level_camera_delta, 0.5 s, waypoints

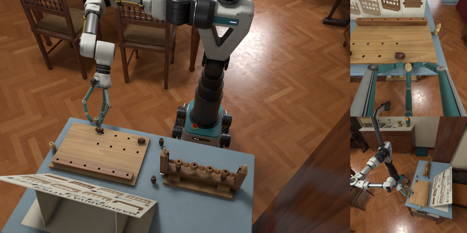R -292 927 727, -14 77 -62, -76 32 57, 32, tips 0 -22 199, 19 11 200, -20 11 200. Base. Camera 1758, 4 77 63, 100 -5 0

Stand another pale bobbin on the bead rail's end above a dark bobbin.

R500500500500500500485t500507500i492495500m508496500 B500500500
